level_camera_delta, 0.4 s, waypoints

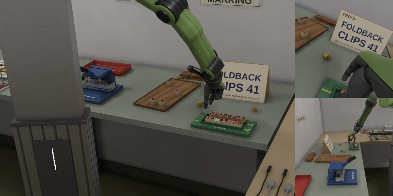R 200 735 1563, -22 97 6, 53 7 85, 17, tips 15 24 124, 15 70 126, 7 44 74, -10 40 66. Base. Camera 813, -3 41 91, 100 6 0

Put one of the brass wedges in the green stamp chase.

R500500499500500500501t500500500i500500500m500500500r500500499 B500500532
